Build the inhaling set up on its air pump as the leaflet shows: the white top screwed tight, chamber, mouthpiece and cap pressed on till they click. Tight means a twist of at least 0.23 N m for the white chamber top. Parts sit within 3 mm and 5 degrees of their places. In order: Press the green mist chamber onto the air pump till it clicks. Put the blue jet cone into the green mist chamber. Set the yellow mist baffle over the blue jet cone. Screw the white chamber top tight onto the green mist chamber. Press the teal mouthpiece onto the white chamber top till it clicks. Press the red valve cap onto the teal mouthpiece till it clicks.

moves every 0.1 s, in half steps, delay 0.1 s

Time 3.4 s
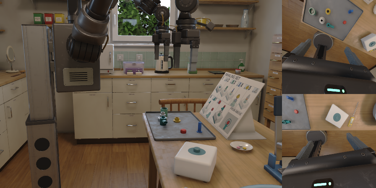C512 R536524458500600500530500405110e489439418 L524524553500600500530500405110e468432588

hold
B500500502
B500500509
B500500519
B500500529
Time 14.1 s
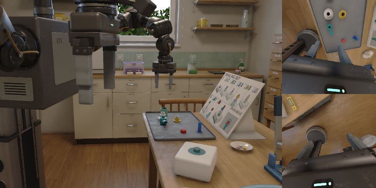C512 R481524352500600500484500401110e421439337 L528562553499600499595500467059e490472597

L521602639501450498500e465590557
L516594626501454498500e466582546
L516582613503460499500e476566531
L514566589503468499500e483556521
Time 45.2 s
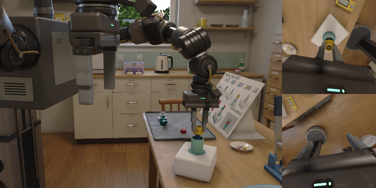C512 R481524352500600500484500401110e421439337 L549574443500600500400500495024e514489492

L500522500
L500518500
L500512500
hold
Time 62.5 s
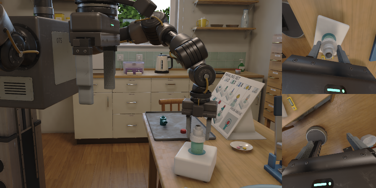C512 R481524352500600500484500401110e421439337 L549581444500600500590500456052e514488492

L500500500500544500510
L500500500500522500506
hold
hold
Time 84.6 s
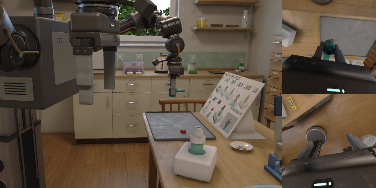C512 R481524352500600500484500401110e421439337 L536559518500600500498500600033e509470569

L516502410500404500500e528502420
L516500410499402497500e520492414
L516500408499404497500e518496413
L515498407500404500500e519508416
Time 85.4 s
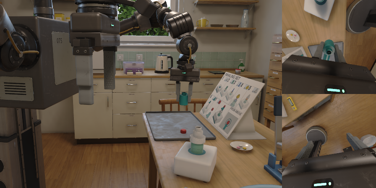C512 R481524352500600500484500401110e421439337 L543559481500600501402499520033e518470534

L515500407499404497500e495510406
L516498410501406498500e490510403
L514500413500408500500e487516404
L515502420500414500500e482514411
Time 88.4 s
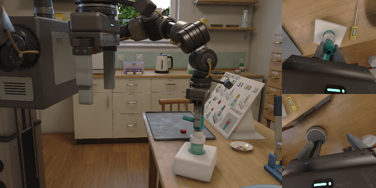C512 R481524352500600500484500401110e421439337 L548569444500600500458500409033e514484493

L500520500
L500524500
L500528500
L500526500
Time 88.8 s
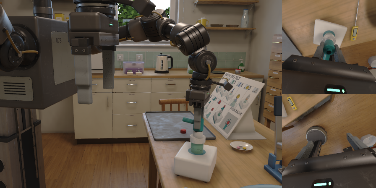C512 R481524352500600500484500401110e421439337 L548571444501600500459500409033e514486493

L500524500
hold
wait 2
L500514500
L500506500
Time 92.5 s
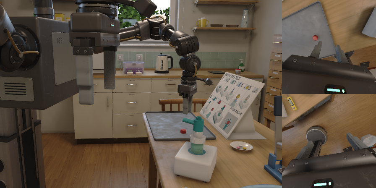C512 R481524352500600500484500401110e421439337 L552580513500600500454500411045e519485557

L502556568e490532542
L501538547
L500520527
L501508512
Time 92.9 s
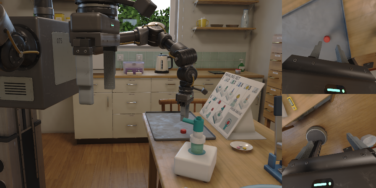C512 R481524352500600500484500401110e421439337 L552593528500600500453500412045e517492567

hold
hold
L500500500
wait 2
L500504500
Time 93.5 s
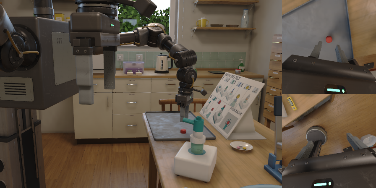C512 R481524352500600500484500401110e421439337 L552594529500600500453500412045e517493568

L500510500
L500522500
L500534500
L500544500
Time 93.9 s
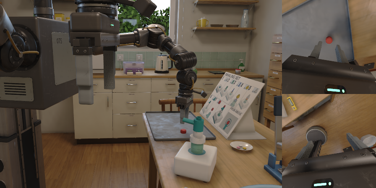C512 R481524352500600500484500401110e421439337 L552597529500600500453500412045e517494568

L500548500e504548502
L501544498
L498540499
L500526500
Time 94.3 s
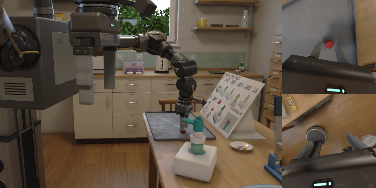C512 R481524352500600500484500401110e421439337 L552606529500600500453500412045e518502568

L500514500
hold
hold
L500500500500502500460
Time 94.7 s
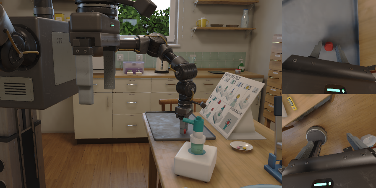C512 R481524352500600500484500401110e421439337 L552609529500600500453500412045e518505567

L500500500500502500460
L500500500500500500460
L500500500500500500472
hold
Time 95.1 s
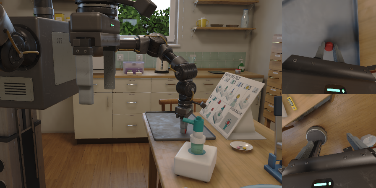C512 R481524352500600500484500401110e421439337 L553609529500600500452500412027e518505567

hold
L500490500
L500476500
L500458500
L498444499
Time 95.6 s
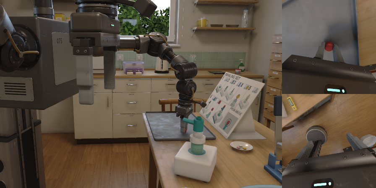C512 R481524352500600500484500401110e421439337 L553607529500600500452500412027e518504567

L498426490
L499412479e495438496
L498404459
L497398438
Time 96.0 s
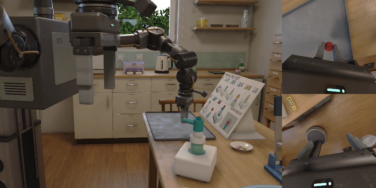C512 R481524352500600500484500401110e421439337 L552593527500600500452500412027e517495569

L495398415500502500500
L496396395
L495402379502502501500e507426399
L495410370502502501500e502422383
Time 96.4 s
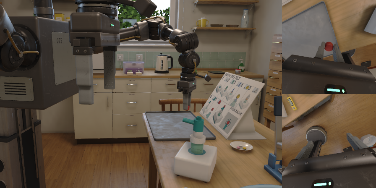C512 R481524352500600500484500401110e421439337 L552572511501600499451500413027e518483559

L496424364500504500500e497440378
L494438363e496464382
L494456363500504500500e493480374
L495470366e482478369
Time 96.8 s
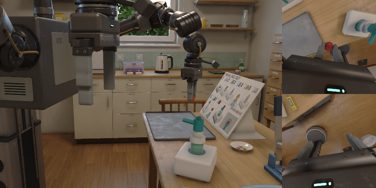C512 R481524352500600500484500401110e421439337 L550556484500600500450500414027e518470534

L495484370e476488368
L495492379498502499500e474502380
L495504397498504499500
L496514418
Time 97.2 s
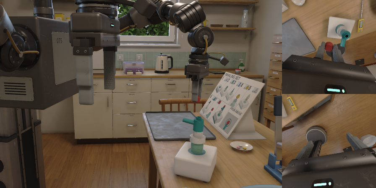C512 R481524352500600500484500401110e421439337 L549552458500600500448500414027e514468508

L499524444
L501526462
L501526480
L498524490
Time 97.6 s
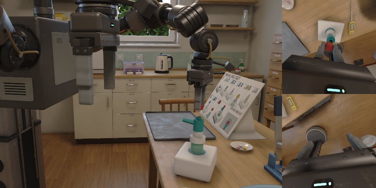C512 R481524352500600500484500401110e421439337 L549556445500600500447500415027e511473494

L498518499
L499512502
hold
hold
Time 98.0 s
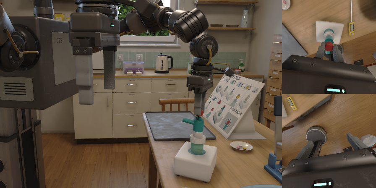C512 R481524352500600500484500401110e421439337 L549560444500600500447500415027e511476493

hold
L501502498
L503504499
L501508498
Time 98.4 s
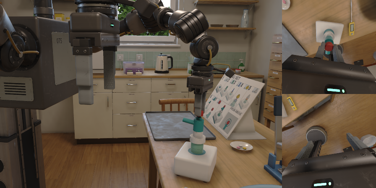C512 R481524352500600500484500401110e421439337 L549560444500600500447500415027e511476493

L500508500
L500508500
L500506500
hold
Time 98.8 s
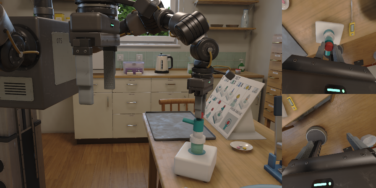C512 R481524352500600500484500401110e421439337 L549562443500600500447500415027e512478493

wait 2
L499504502
L499508502
L500514500
L500514500
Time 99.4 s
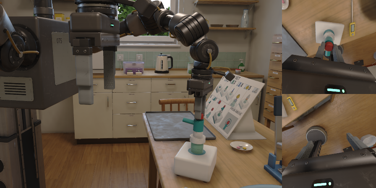C512 R481524352500600500484500401110e421439337 L549563444500600500447500415027e512478493

L500512500
L500512500
hold
hold
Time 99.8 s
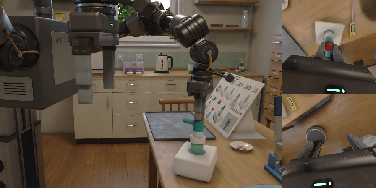C512 R481524352500600500484500401110e421439337 L549563443500600500447500415027e512479493

L500508500
L500502500
L500500500
L500498500
L500496500
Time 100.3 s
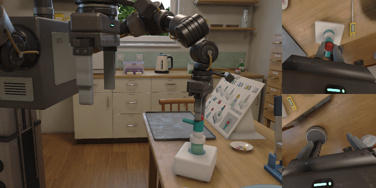C512 R481524352500600500484500401110e421439337 L549563443500600500447500415027e512479493

hold
hold
L500500500
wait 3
L500500500500500500518
hold
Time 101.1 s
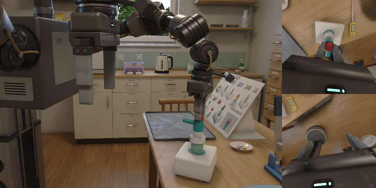C512 R481524352500600500484500401110e421439337 L549563443500600500447500415027e512479493

hold
hold
L499494502
L499482502
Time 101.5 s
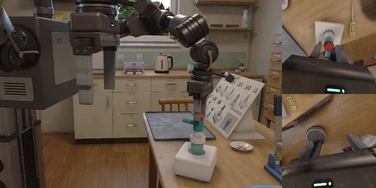C512 R481524352500600500484500401110e421439337 L549563443500600500447500415045e512479493

L496470500
L486468502
L470468507500500500535
L453468510
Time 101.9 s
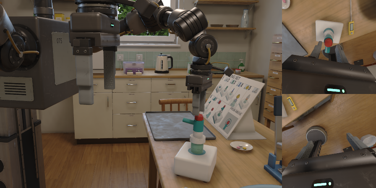C512 R481524352500600500484500401110e421439337 L547558444500600500447500415045e511476494

L433474514
L413484518e507472550
L404494518e507480546
L409500518e506486537
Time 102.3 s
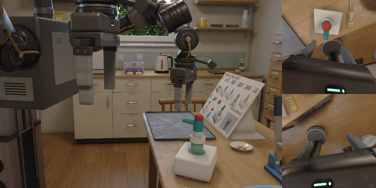C512 R481524352500600500484500401110e421439337 L533554447501600500447500415080e513470502

L424500514
L441500511
L461502507
hold
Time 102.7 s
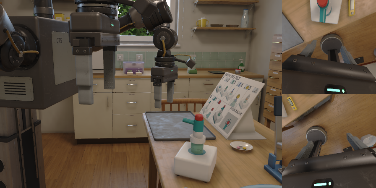C512 R481524352500600500484500401110e421439337 L518553449501600500447500415080e514468508

L495500502
hold
hold
L500500500
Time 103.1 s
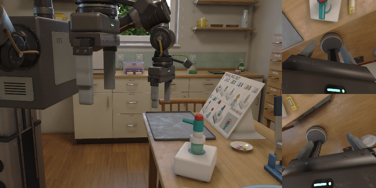C512 R481524352500600500484500401110e421439337 L517554449500600500447500415080e514468509

hold
hold
hold
hold
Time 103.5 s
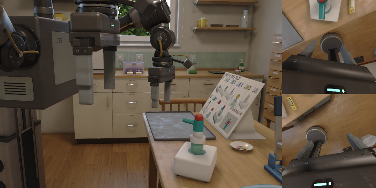C512 R481524352500600500484500401110e421439337 L517554449500600500447500415080e514468509

done
